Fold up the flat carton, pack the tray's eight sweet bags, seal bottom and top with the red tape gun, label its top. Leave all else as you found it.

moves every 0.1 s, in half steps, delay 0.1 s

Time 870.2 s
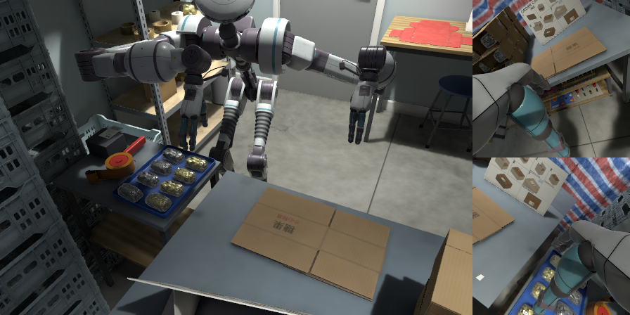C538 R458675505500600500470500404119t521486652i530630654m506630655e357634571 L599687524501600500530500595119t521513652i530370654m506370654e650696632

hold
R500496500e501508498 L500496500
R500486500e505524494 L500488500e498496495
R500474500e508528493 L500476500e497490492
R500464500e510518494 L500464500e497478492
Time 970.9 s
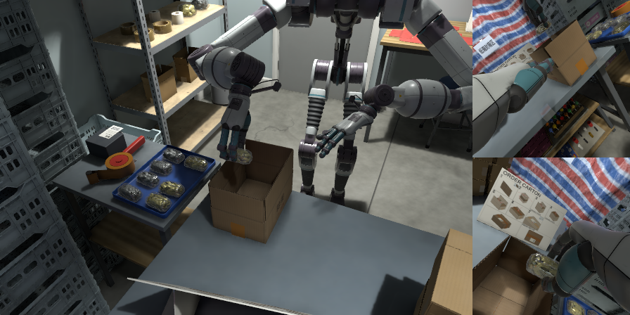C538 R493664463491598482460480411039t522528653i530586654m506588654e461649598 L583705509477594474573535559035t572372592i538323620m506311626e729674554

R496500503
R498506499
R499544497
R500588496e504532520
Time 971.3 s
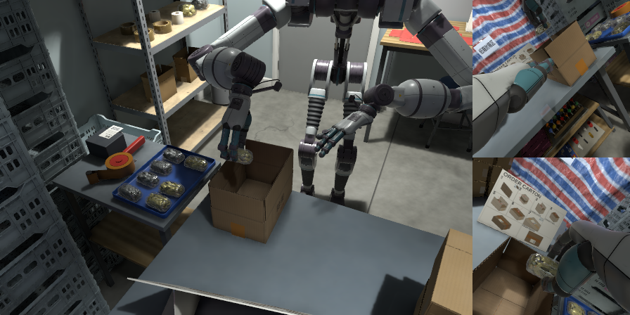C538 R492665463491598481460479411039t522528653i530586654m506588654e461651599 L582705510477593473573535559035t572372592i538323620m506311626e729674554

R497612496e507540521
R495614496e510542520
R497614496e513542519
R500612496e516542517
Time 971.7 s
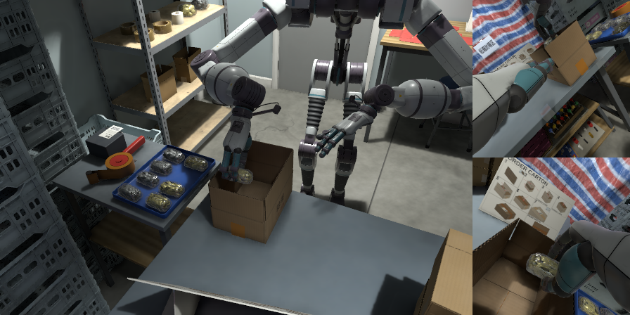C538 R492689462492598482460480411039t522528653i530586654m506588654e463660603 L582705510477594473573535559035t572372592i538323620m506311626e729674554

R498612490e522540510
R494610486t501510498i499493498e524540505
R493582488t500504500i500497500m500499500e520530501
R495552491t500499500i500501500m500501500e513518500
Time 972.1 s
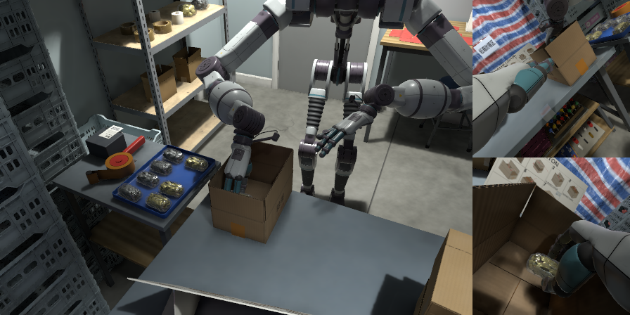C538 R491713460492598482460480411039t522528653i530586654m506588654e468668604 L583705510477594473573535559035t572372592i538323620m506311626e729674554

R495532491e509512500
R498528495i500501500m500501500e507510499
R499520497t500500499i500501500m500501500
Rt500499500i500502500m500503500
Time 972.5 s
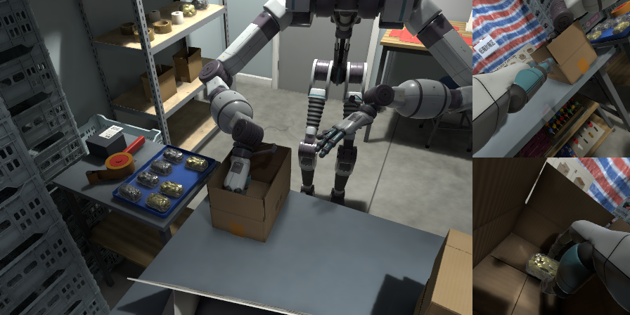C538 R490719458491598481460479411044t522525653i530589655m506590654e470669603 L583705510476593473573535559035t572372592i538323620m506311626e729674554

R500510500500500500500t500495500i500507500m500507500
R500506500t500490501i500512500m500510500
R505474509
R507434517t500494500
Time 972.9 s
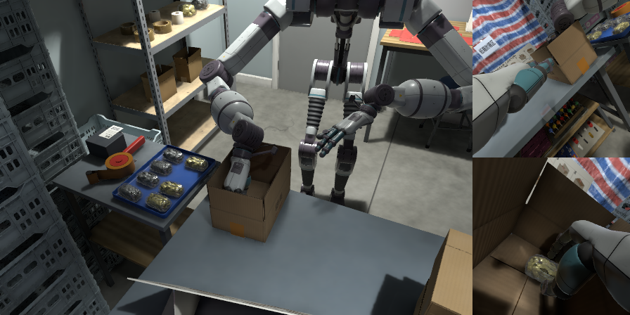C538 R490719458491598481460479411060t521518653i530598655m506599654e469669604 L583705510476593473573535559035t572372592i538323620m506311626e729674554

R506398516i500501500e474462503
R504390515e475456497
R505384509e478456490
R503380504e481456484
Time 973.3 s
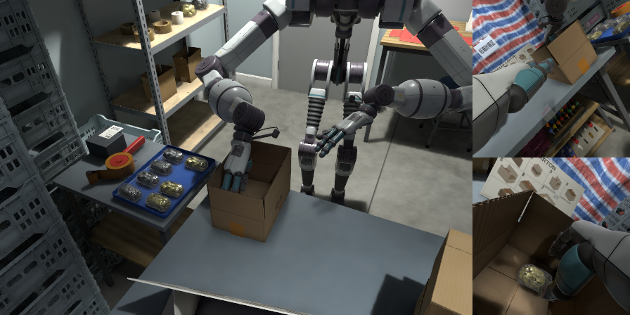C538 R492698462491598480460478411066t521515653i530601655m506601654e464661604 L583705510476593473573535559035t572372592i538323620m506311626e729674554

R499378502e484452479
R496380505e485452480
R475402515503500499500e479456497
R448432526505500498500e472460517
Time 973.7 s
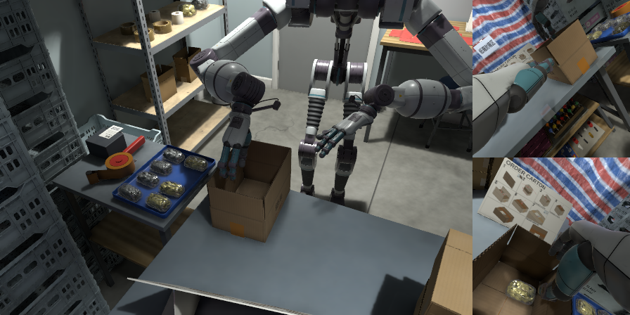C538 R491673463491598480460478411066t521514653i530601655m506601654e460651601 L583705510476593473573535559035t572372592i538323620m506311626e729674554

R417466538509500495500e466466539
R398494546510502494500e462472557
R392514550509502495500e464478565
R393526551509502495500e469482565
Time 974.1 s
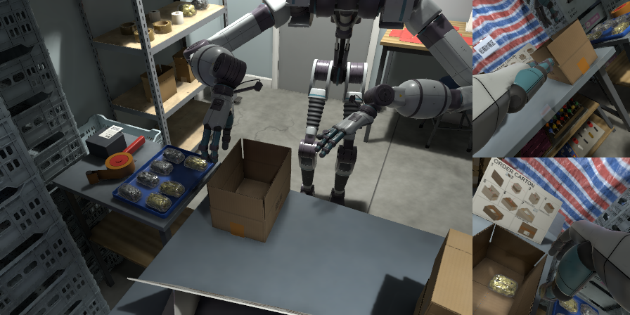C538 R475667470494599486459484410066t521514653i530601655m506601654e454646609 L583705510476593473573535559035t572372592i538323620m506311626e729674554

R397538548509502495500
R398548546509502495500
R398552546509500495500
R400552547508500497500
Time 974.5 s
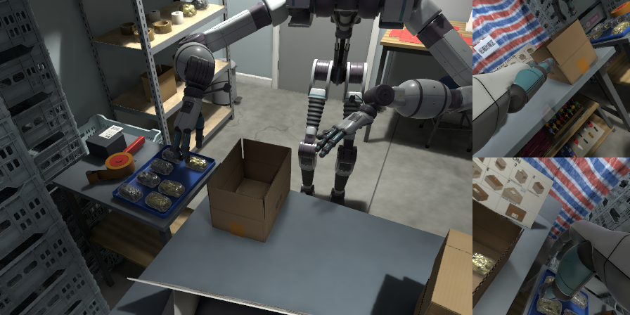C538 R450676483497600493458493410066t521514653i530601655m506601654e447643625 L583705510476593473573535559035t572372592i538323620m506311626e729674554

R400552547508502497500e486486542
R403548544508502497500
R438530528505502498500
R480512510
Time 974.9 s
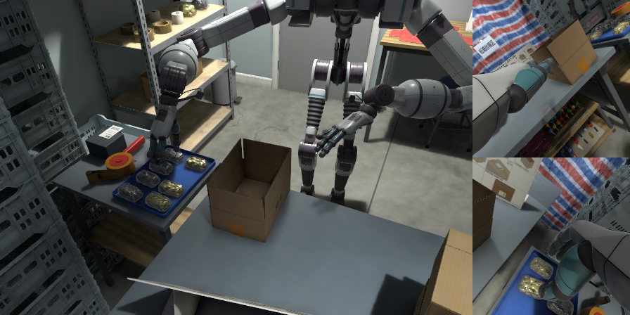C538 R429687493500600499457499410066t521514653i530601655m506601654e445641632 L582705510476593473573535559035t572372592i538323620m506311626e729674554

hold
hold
hold
hold
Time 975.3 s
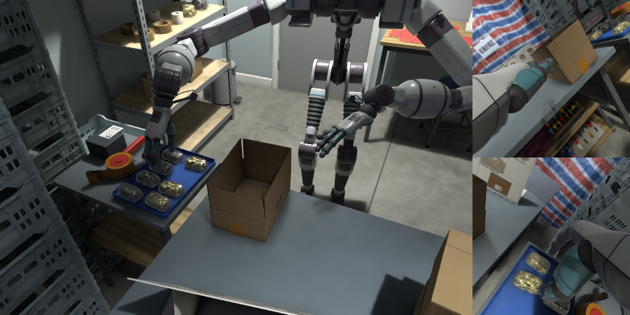C538 R428687493500600500456500410066t521514653i530601655m506601654e445641632 L583705510476593473573535559035t572372592i538323620m506311626e729674554

R498544499500498500500t500502500i500499500
R499586497500496500500t500506500i500497500m500498500
R499608497500496500500t500502500i500499500m500499500
R497600496500496500500t500504500i500498500m500498500
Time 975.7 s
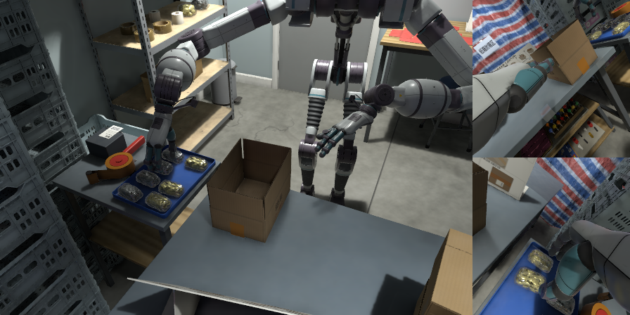C538 R428699493500600500458500409062t521518653i530599655m506600654e447646632 L583705510476594473573535559035t572372592i538323620m506311626e729674554

R498586499t500499500i499500500m500499500e511526496
R500570500i499500500e507518499
R503546508i500501500
R505528513i501500500
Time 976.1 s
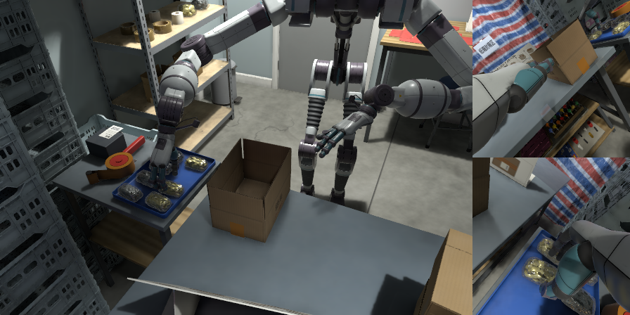C538 R428717493500600500459500409061t521518653i529599655m506599654e449651632 L582705510477594473573535559035t572372592i538323620m506311626e729674554

R504522511
R502522505t500502500i500498500m500498500
R500516500t500505500i500495500m500499500
Rt500509500i500492500m500501500
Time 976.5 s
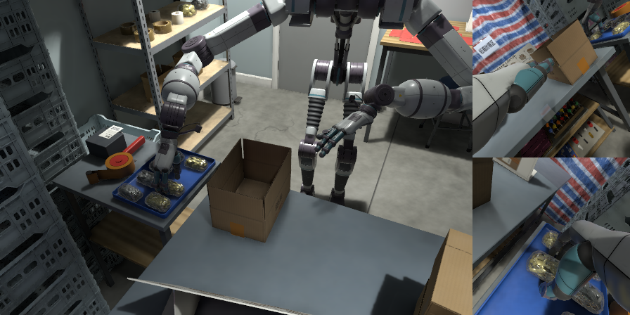C538 R429722495500600500459500409060t521518653i530598655m506598654e449652633 L583705510476593473573535559035t572372592i538323620m506311626e729674554

Rt500511500i500490500m500501500
Rt500499500i500499500m500499500
Rt500503499i500498499m500496499
Rt501508498i500494498m500495499
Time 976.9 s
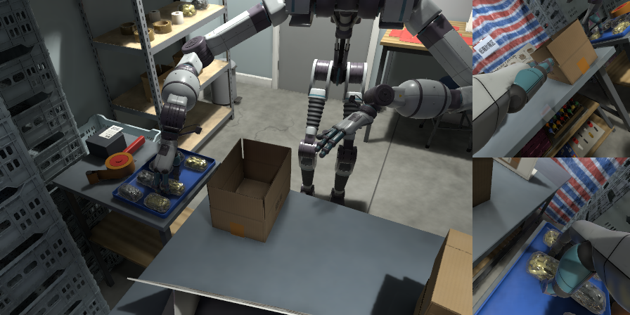C538 R429722495500600500459500409052t521523653i530593655m506598654e450652633 L583705510476593473573535559035t572372592i538323620m506311626e729674554

Rt501513498i499492499m500495499
hold
Rt501512499i500490499m500496500
Rm500496500
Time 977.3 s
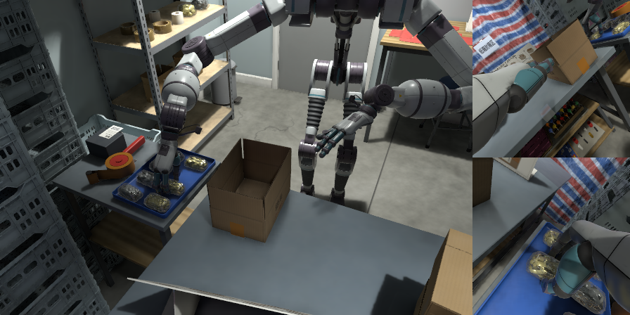C538 R429722495500600500459500409046t521527653i530592655m506594654e450652633 L582705510477594473573535559035t572372592i538323620m506311626e729674554

Rt501511498i500489498m500495500
R500494500t501512497i499489498m500495499
R500470500t501513497
R500440500
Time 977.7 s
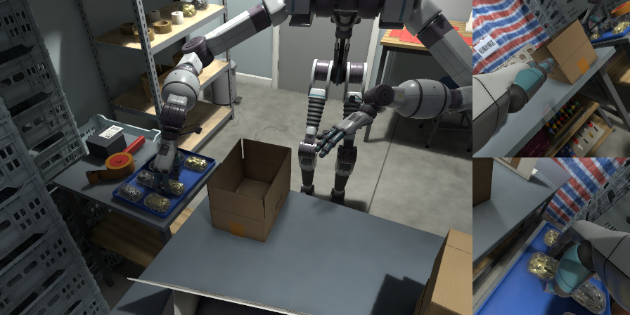C538 R429721495500600500459500409042t521528653i530589654m506591654e449652633 L582705510477594473573535559035t572372592i538323620m506311626e729674554

R500410500
R502390501
R502382501e483456503
R504384500e486456498
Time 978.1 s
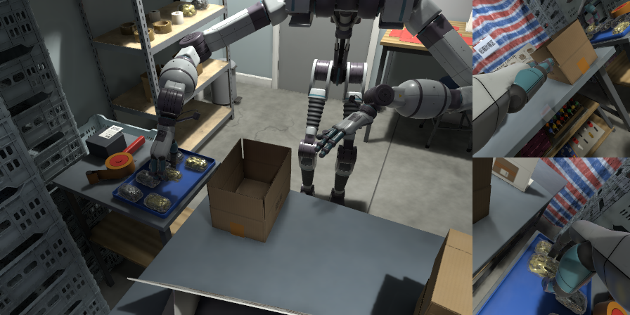C538 R429701495500600499459499409040t521529652i529589654m506590654e446644634 L582705510476593473573535559035t572372592i538323620m506311626e729674554

R515394496e490466493
R526408492e494474488
R543426489504500495500
R557436483508498493500
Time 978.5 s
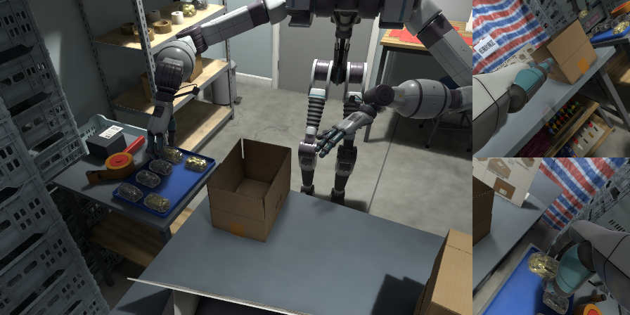C538 R433679494500600500459500409040t521529652i529589654m506590654e444638632 L582705510477593473573535559035t572372592i538323620m506311626e729674554

R575454478511498492500
R590468474513498491500
R602482472514498489500
R608486470515498487500e523506429
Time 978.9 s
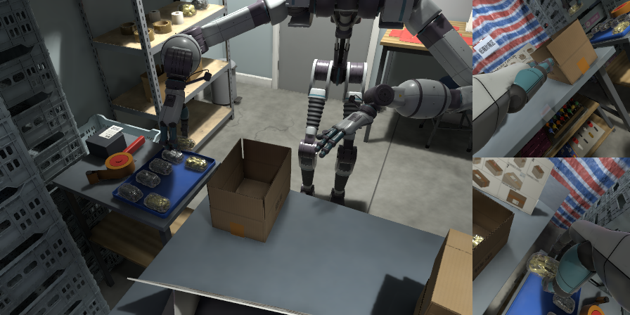C538 R450670489507599508461510409040t521529652i529589654m506590654e448639620 L582705510477594473573535559035t572372592i538323620m506311626e729674554

R612490470514498489500e527504426
R612490470514498489500e532506424
R613490468514498489500e537510422
R610490469514498489500e539506423
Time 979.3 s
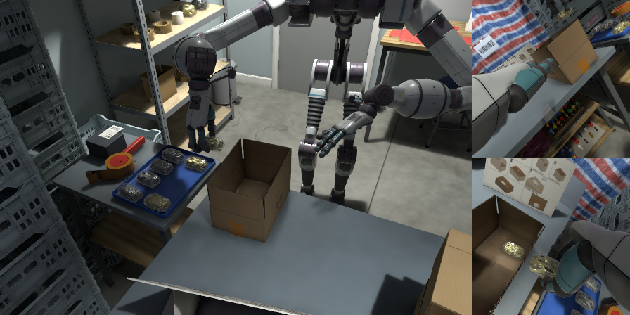C538 R475667483515597518463523410040t521529652i529589654m506590654e454640604 L582705510477594473573535559035t572372592i538323620m506311626e729674554

R612492470514498489500e541504424
R610490469514498489500e545502424
R612492470514498489500e550504424
R605488471511498490500e549502430
